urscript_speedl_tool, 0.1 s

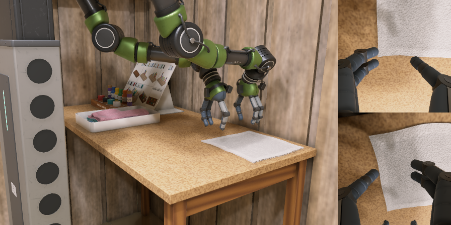R 303 291 1184, 7 100 -1, 53 -5 -85, 55, tips 0 -37 145, 12 35 147, -12 36 147. L 167 291 1098, 5 100 1, 53 -2 -85, 55, tips 0 37 146, 12 -35 147, -12 -35 147. Base. Camera 1167, 0 22 97, 100 -1 0

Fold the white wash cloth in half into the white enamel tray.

speedl(in_tool([0.001, -0.011, 0.020, 0.00, 0.00, 0.00]), a=5) # right
rq_move(157) # right
set_thumb([0.000, 0.021, 0.000]) # right
set_index([0.000, -0.017, 0.000]) # right
set_middle([0.000, -0.017, 0.000]) # right
speedl(in_tool([0.005, -0.008, 0.020, 0.00, 0.00, 0.00]), a=5) # left
rq_move(159) # left
set_thumb([0.000, -0.031, -0.005]) # left
set_index([0.000, 0.022, -0.005]) # left
set_middle([0.000, 0.022, -0.005]) # left
set_base([0.000, 0.000, 0.00])
